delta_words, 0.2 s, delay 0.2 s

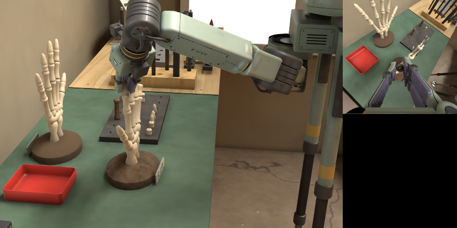R -108 410 1110, -22 77 59, 83 -17 53, 16. Base. Camera 1491, 0 40 92, 100 -1 0

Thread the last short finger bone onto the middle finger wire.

R right 1 away 1 tipaway 0 open 15 B500500500
